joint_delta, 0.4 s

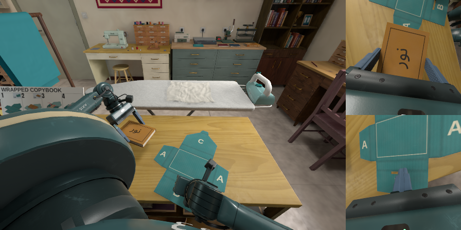R joints 56 -3 -97 104 -151 75 85, 297 188 31, 32 43 -84, 47 -84 -25, 0. L joints -32 56 44 96 -83 97 -83, 292 493 94, 19 -53 -82, -94 -34 0, 105. Torso joints 418. Base. Head 44 38. Camera 91 61 539, 56 55 -62, 70 -72 0

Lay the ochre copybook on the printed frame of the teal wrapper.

R571537568461727575383500 L531494408616481426614483 B500500500
